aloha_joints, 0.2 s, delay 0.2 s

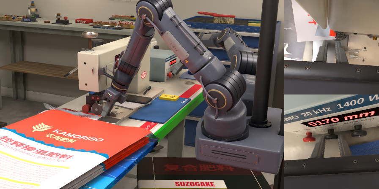R joints 62 63 26 22 2 72 -56, 525 -696 41, 57 22 -79, 0 -96 -26, 29. L joints -12 44 6 104 -73 29 76, 544 85 35, 44 -1 -90, -1 -100 1, 17. Torso joints 428. Base. Camera -225 1556 586, 37 -89 -28, -92 -39 2
[-0.209, 0.775, 0.099, 1.813, -1.274, 0.506, 1.318, 0.15, 1.074, 1.108, 0.462, 0.386, 0.031, 1.254, -0.980, 0.27, 0.428, 0.000, 0.000, 0.000]

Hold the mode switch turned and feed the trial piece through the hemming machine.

[-0.209, 0.779, 0.100, 1.809, -1.271, 0.508, 1.315, 0.15, 1.100, 0.929, 0.422, 0.781, -0.026, 0.855, -1.033, 0.19, 0.428, 0.000, 0.000, 0.000]
